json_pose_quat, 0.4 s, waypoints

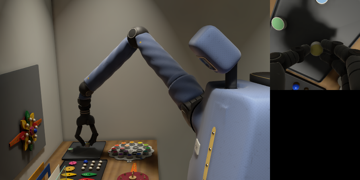R 563 -863 63, 0 -1 -100, -96 -27 0, 20, tips 0 -21 176, 15 21 178, -15 22 178. Base. Camera 522 941 707, -14 -97 -18, -99 15 -4
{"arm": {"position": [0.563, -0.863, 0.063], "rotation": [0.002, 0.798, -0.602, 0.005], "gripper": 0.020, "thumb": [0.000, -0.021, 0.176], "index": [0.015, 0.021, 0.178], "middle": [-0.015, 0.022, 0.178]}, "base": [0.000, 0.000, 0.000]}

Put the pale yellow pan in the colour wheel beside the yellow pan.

{"arm": {"position": [0.413, -0.849, 0.073], "rotation": [0.004, 0.874, -0.486, 0.003], "gripper": 0.005, "thumb": [0.000, -0.014, 0.174], "index": [0.015, 0.016, 0.176], "middle": [-0.015, 0.016, 0.176]}, "base": [0.000, 0.000, 0.001]}
